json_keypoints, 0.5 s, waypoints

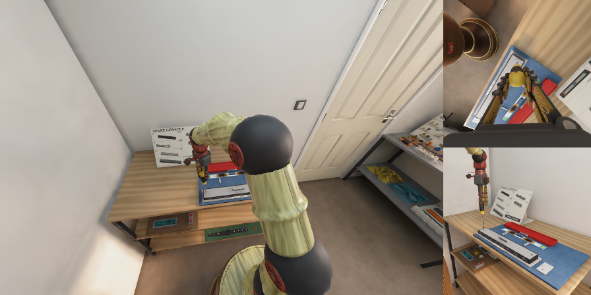R 562 58 227, 0 0 -100, 94 35 -1, 30. Camera 54 160 900, 68 -28 -67, -38 -93 0
{"arm": {"points": [563.0, 58.2, 347.0, 538.8, 48.9, 227.1, 586.0, 66.7, 226.8]}}

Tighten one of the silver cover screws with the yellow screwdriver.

{"arm": {"points": [567.6, 64.7, 347.3, 566.4, 54.7, 227.3, 567.9, 74.7, 227.3]}}
